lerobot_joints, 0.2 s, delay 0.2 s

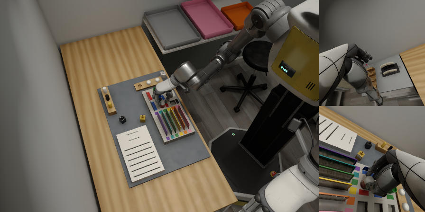R joints -13 25 -8 122 -4 -76 48, 451 -410 84, 3 2 -100, 85 -52 2, 16, tips 16 33 134, 26 65 136, 5 66 135, -11 47 60. L joints 72 58 -36 117 66 -103 62, 648 224 557, 0 0 -100, -100 0 0, 104, tips 9 10 133, 25 -112 135, 7 -113 135, -11 -113 131. Torso joints 867. Base. Camera 920 198 1156, -34 -46 -82, -81 59 0
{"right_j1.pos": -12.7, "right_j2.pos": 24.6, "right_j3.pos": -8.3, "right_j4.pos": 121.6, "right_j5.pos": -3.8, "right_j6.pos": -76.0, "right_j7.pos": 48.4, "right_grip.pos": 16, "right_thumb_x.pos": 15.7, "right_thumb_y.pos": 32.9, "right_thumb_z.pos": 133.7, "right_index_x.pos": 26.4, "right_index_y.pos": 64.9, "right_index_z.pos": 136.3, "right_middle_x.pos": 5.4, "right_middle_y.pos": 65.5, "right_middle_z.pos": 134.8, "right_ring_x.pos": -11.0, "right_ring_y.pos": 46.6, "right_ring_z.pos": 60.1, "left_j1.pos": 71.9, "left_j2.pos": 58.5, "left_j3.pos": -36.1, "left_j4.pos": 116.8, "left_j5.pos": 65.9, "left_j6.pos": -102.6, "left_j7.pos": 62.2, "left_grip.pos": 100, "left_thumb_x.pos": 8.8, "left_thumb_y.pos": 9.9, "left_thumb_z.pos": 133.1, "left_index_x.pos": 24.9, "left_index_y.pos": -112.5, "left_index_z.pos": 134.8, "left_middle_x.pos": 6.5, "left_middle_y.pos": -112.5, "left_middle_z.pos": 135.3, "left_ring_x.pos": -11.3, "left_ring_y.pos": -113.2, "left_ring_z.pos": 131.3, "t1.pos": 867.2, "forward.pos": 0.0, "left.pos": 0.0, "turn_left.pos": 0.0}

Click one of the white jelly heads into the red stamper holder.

{"right_j1.pos": -12.7, "right_j2.pos": 24.6, "right_j3.pos": -8.3, "right_j4.pos": 121.4, "right_j5.pos": -4.0, "right_j6.pos": -75.7, "right_j7.pos": 48.4, "right_grip.pos": 15, "right_thumb_x.pos": 15.7, "right_thumb_y.pos": 31.8, "right_thumb_z.pos": 133.7, "right_index_x.pos": 26.9, "right_index_y.pos": 65.3, "right_index_z.pos": 136.4, "right_middle_x.pos": 5.3, "right_middle_y.pos": 66.5, "right_middle_z.pos": 134.8, "right_ring_x.pos": -10.8, "right_ring_y.pos": 46.8, "right_ring_z.pos": 60.9, "left_j1.pos": 71.9, "left_j2.pos": 58.4, "left_j3.pos": -36.1, "left_j4.pos": 116.8, "left_j5.pos": 65.9, "left_j6.pos": -102.6, "left_j7.pos": 62.2, "left_grip.pos": 100, "left_thumb_x.pos": 8.8, "left_thumb_y.pos": 9.9, "left_thumb_z.pos": 133.1, "left_index_x.pos": 24.9, "left_index_y.pos": -112.5, "left_index_z.pos": 134.8, "left_middle_x.pos": 6.5, "left_middle_y.pos": -112.5, "left_middle_z.pos": 135.3, "left_ring_x.pos": -11.3, "left_ring_y.pos": -113.2, "left_ring_z.pos": 131.3, "t1.pos": 867.3, "forward.pos": 0.0, "left.pos": 0.0, "turn_left.pos": 0.0}
